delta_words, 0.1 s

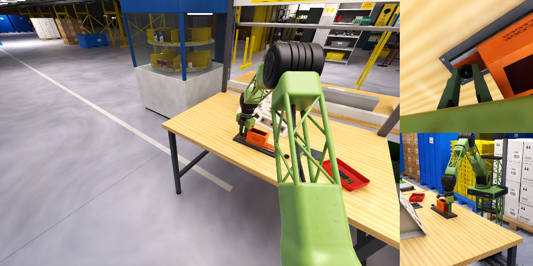R 274 634 866, 0 100 0, 57 0 -82, 25. Base. Camera 666, 0 58 82, 100 0 0

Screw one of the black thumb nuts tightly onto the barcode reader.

R right 0 cw 20 close 25 B500500500
